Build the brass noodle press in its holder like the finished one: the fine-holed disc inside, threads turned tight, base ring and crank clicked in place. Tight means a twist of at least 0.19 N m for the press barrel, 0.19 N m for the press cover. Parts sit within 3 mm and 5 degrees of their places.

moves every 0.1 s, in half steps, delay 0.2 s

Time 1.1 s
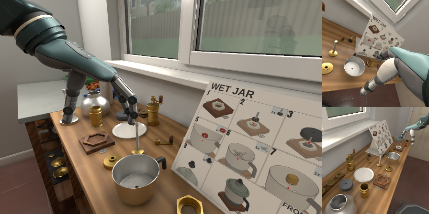C522 R474533318500600501599500512096t515488623i521606624m504606625e363452300

hold
Rm500498500
Ri498500500m500481499
Ri496500500m500456485
Ri495500500m501444462
Rm502457456
Ri498500500m502481468
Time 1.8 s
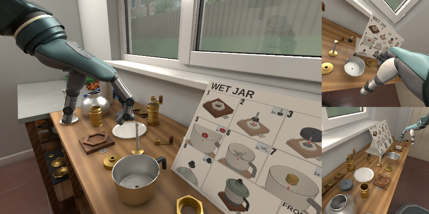C522 R474533318500600501599500512076t515488623i517605624m505554601e363452300

hold
Rm501499493
Rt500501500i499499500m500500495
R511510498502502501500t500511501i499489501
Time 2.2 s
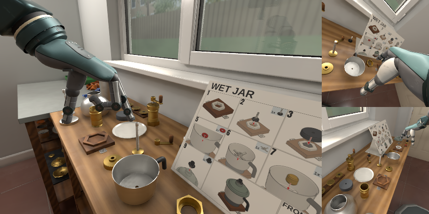C522 R474533318500600501599500512071t515488623i516605624m506544578e363452300

R529524496504506501500t500514501
R552540492504512500500t500509501i500492501
R566552489507514498500t500516501i501484501m500500498
R575560488507516498500t500505500i500494500m500500499
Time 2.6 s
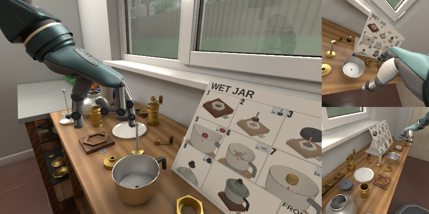C522 R482540317500600504600500506053t515500624i515594625m506544574e371451301

R578562487509516499500t501519500i501482500m500500498
R580564488509516499500t500501500i500500499m500500501
R580564488507516498500t500496500i500505500
R578566487507514498500
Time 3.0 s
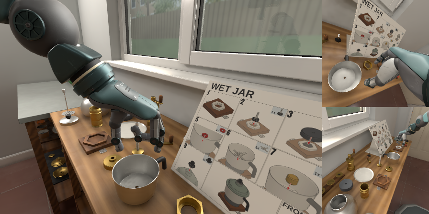C522 R496551316500600509600500496033t516514625i516579626m506544573e393452303

R576566487508514497500
R572566487508514497500
R566568489507512498500
R550560492505510498500
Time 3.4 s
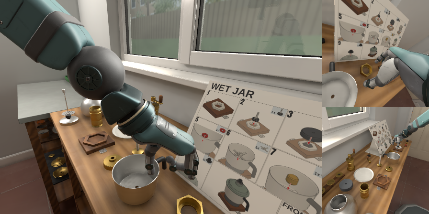C522 R513566314502599514599500485046t516505625i515589626m506544574e414459303

R530550494503506497500
R512532496
R503514497
R501502498
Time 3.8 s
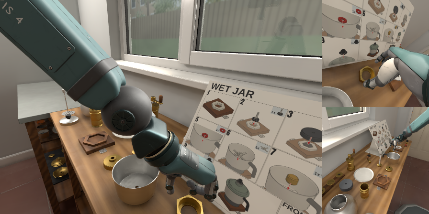C522 R520576313503598517598500481046t516505625i515589626m506544574e425465303

hold
hold
R500512500
R500530500
R502544501
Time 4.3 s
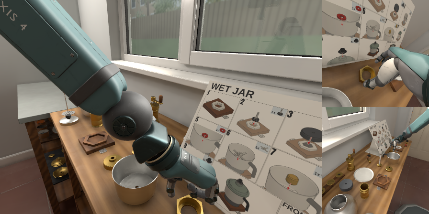C522 R520577312504598517598500481046t516505625i515589626m506544574e426465303

R502544501t500499500
R500530500t500510500i500490500
R498512499
Ri500490500
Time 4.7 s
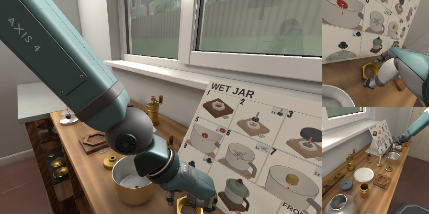C522 R521585312503598517598500481047t516505625i515589626m506544574e431469304

R500500500t500497500i500501500
Rt499501499i500496499m500500499
Rt500507499i501491499m500500497
Rt500512499i501487499
Rm500500497
R500500500495494502500t501514499i501486498m500500497
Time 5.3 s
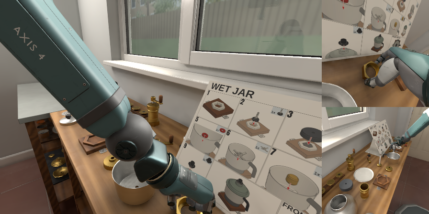C522 R520586312504598517598500481036t515511624i515580625m506544572e432469304

R501502503489484502500i501486498m500500497
R500502504480474503500t501515499m500500497
R500502504475464503500m500500497
R500502506472460500500
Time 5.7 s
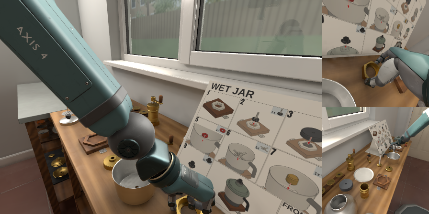C522 R521586312501600509600500492035t516511624i515579625m506544568e432469304

R500502506471458497500t499514498m500500497
R498502506474462496500
R498504506478468496500m500500497
R499502504486480497500
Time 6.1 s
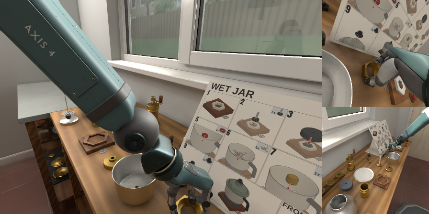C522 R521586313502599489598500521035t517511624i515579625m506544565e432469305

R499502502494490498500
R499502502498498499500
hold
hold
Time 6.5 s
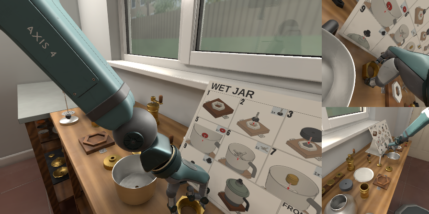C522 R520586313506598483595500530035t515511624i515579625m506544563e432469306

R498484499
R495458502
R485432511500496500500
R471416525500494500500
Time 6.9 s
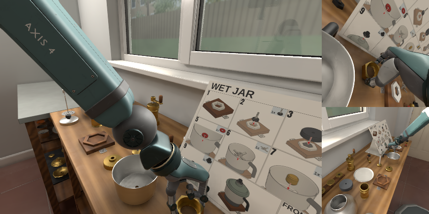C522 R520583313505598483595500530035t515511624i515579625m506544563e429467306

R456418541500490500500
R441428552500488500500
R432444559500486500500
R425458565500484500500
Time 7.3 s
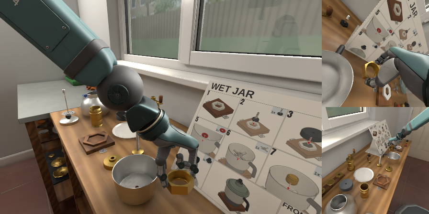C522 R509565323507598483593499538035t515511624i515579625m506544563e414458307

R421472570499480502500
R420480574499480502500
R419486576501478503500
R417490575502478501500
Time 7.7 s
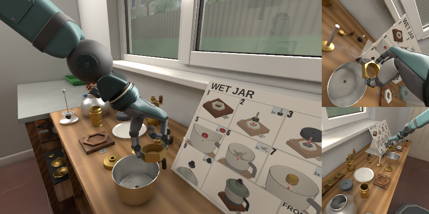C522 R495559335509598484587500549035t515511624i515579625m506544563e399453307

R417494577500476500500
R415496576500474500500
R415498576499474502500
R416500579501472503500
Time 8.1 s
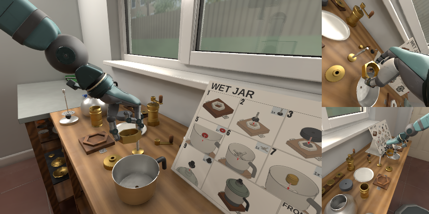C522 R477558350512598486577500564035t515511624i515579625m506544563e388452306

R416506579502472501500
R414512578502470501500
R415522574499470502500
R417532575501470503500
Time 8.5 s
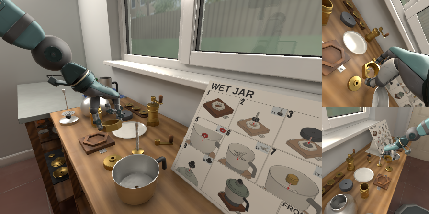C522 R460559365515598488562500578035t515511624i515579625m506544563e383451305

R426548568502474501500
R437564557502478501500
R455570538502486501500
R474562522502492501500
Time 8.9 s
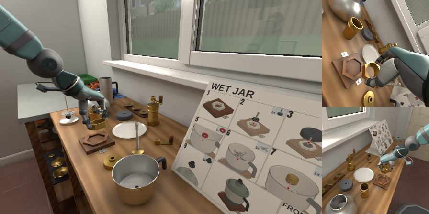C522 R444571379516598491545500589033t515512624i515578625m506544563e387452311

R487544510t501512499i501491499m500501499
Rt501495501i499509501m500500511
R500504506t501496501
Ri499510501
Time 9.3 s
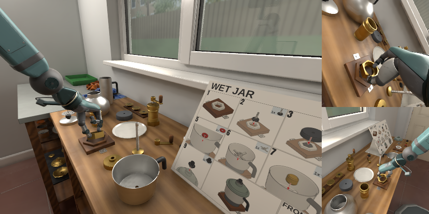C522 R442578381516598492543500590021t514518624i516566624m506544565e392453318

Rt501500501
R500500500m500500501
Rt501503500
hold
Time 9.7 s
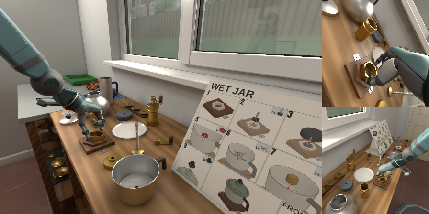C522 R442578381517598492543500590031t515514625i515576625m506544574e392454319

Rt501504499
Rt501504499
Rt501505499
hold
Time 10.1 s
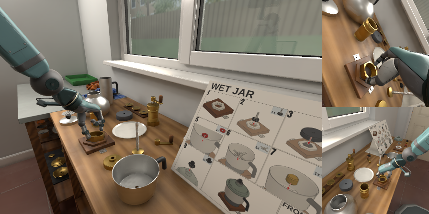C522 R442578381516598492543500590030t515515624i515576625m506544574e392454319

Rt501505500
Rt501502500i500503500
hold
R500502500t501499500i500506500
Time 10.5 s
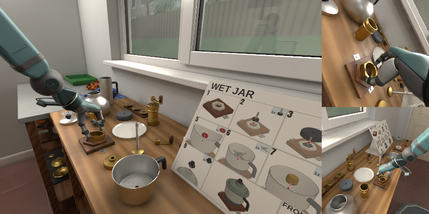C522 R442578381516598492543500590030t515515624i515577625m506544574e392454318

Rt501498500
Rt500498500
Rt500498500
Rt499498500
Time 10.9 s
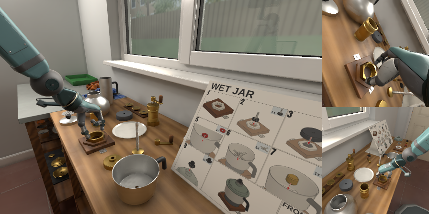C522 R442578381516598492543500590034t516514624i515582625m506544574e393454319

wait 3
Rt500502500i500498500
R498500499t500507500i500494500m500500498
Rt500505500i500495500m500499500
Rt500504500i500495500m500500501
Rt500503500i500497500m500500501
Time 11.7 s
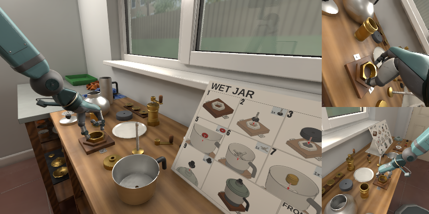C522 R442578381516598492543500590031t515515624i515579625m506544573e392454319

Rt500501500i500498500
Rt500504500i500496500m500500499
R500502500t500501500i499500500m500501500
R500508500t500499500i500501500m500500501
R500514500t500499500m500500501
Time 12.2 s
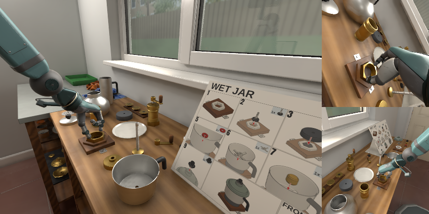C522 R442579381516598493543500590024t515520624i515574625m506544574e393454319

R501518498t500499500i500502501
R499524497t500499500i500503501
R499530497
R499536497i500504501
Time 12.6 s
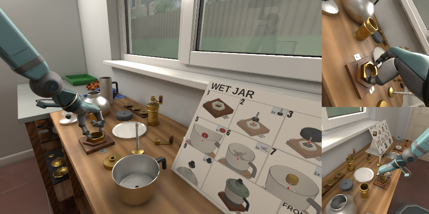C522 R442579382517598494543498590024t515519624i515573625m506544575e393454320

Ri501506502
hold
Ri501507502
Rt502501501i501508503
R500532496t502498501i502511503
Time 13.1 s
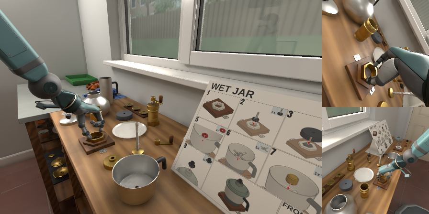C522 R442579382518598495543496590025t514518624i514572624m506543575e394454320

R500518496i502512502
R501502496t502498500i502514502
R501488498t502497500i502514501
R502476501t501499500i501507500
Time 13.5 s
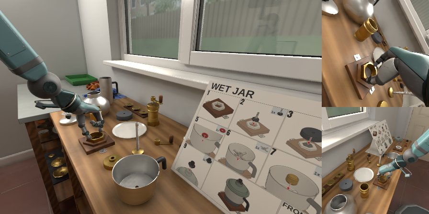C522 R441579381517598494543498590028t515517625i515577626m506544575e393454319

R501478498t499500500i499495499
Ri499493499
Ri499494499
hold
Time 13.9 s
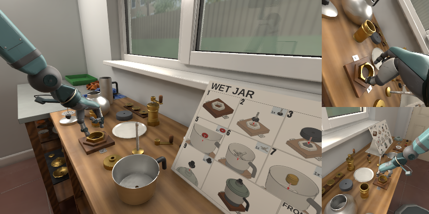C522 R442575381517598493543500590031t516516625i516580626m506544575e390453316

hold
Rt500497500i500504501m500500504
Rt500489501i503513502m499504522
Rt500479500i505519501m498527543
Rt500476498i506523497m500552544
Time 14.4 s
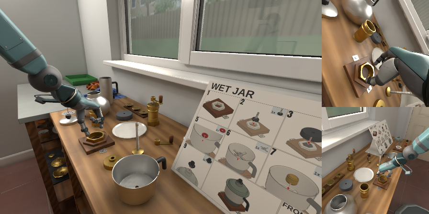C522 R442575381516598492543500590035t515513625i516583627m506543581e390453316

Rt500482497i506516497m501556527
Rt500490498m502537508
Rm501519500
hold
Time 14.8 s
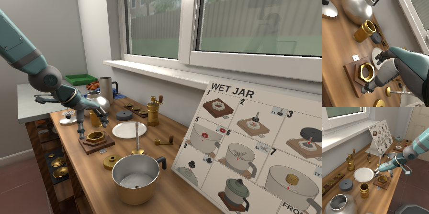C522 R442575381516598492543500590096t515489623i523606624m506599625e390453316

hold
R508494523t500505501i500492501m500493500
R516488547501498503500t500512501i500485501m500487500
R524490571500500504500t500515501i500486501m500487500
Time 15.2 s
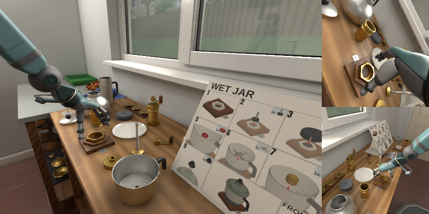C522 R443574384516598493543500590096t515490624i524601625m506602625e391453317

R529494586502500505500t500513500i500488500m500488500
R530496593505500504500t500512500i500495500m500488500
R532498596505502504500t500506500i500496500m500495500
R531498598504502506500t500505500i500496500m500495500
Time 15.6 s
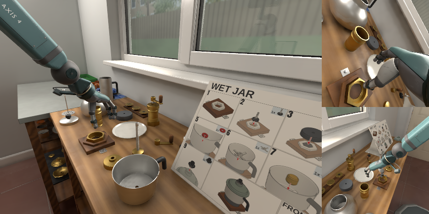C522 R448573400513599494543500590067t515505624i523587626m506588625e397457327

R533500598504502506500t500504500i500498500m500499500
R531500598505502504500t500502500i500497500m500498500
R531500598505504504500t500505500m500498500
R532500596504504506500t500499500m500499500
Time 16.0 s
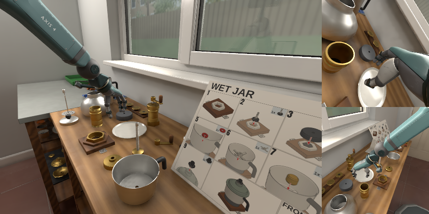C522 R455573421508600496545500590059t515511624i523585626m506584625e404464340

R531500598504504506500t500499500
R531502598505504504500
R532504596505504504500
R531506591505504504500
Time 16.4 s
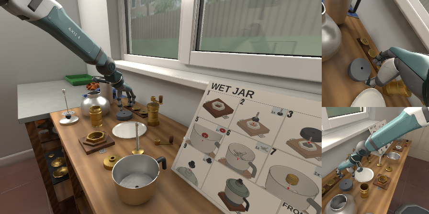C522 R462573442504600497547500588057t515511624i523583626m506583625e410475352

R530506584503504503500
R522510566503504503500
R514514546
R508508523
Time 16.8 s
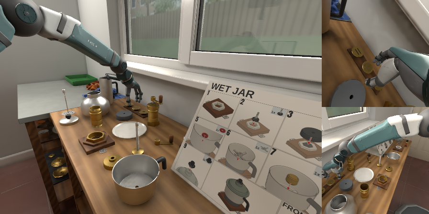C522 R468575460500600499550501587058t515511624i523583626m506583625e415489363

R503502508
hold
hold
R498518499502502501500
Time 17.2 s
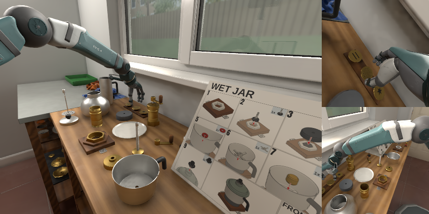C522 R469576463500600500550500587058t515511624i523583626m506583625e416492365

R498536499
R499544497
R500536500
R500520500
